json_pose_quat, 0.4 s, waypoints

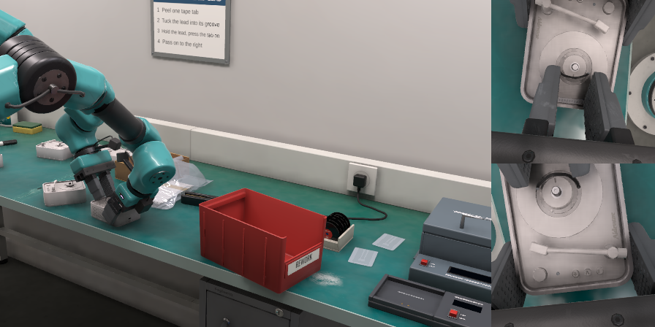R 696 70 779, -18 59 -79, 96 29 0, 84. L 673 138 810, 16 -54 -83, -96 -29 0, 25. Camera 203 -1135 1324, 56 77 -31, 82 -58 3
{"right": {"position": [0.696, 0.070, 0.779], "rotation": [0.261, -0.564, -0.759, -0.196], "gripper": 0.084}, "left": {"position": [0.673, 0.138, 0.810], "rotation": [0.176, 0.768, -0.570, 0.234], "gripper": 0.025}}

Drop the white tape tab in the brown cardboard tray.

{"right": {"position": [0.697, 0.070, 0.779], "rotation": [0.261, -0.563, -0.759, -0.197], "gripper": 0.072}, "left": {"position": [0.675, 0.154, 0.857], "rotation": [0.157, 0.797, -0.538, 0.226], "gripper": 0.024}}
